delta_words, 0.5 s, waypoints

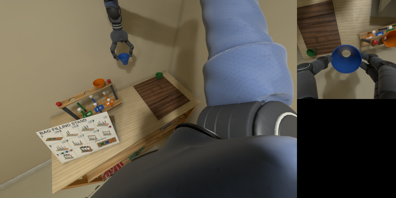R -191 408 719, 0 100 1, -95 0 -32, 82, tips 0 -54 176, 15 50 178, -15 50 178. Base. Head -31 53. Camera 866, 0 80 60, 100 0 0

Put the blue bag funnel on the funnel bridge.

R left 147 down 2 near 106 ccw 35 close 15t500507499i500494499m500494499 B500500500
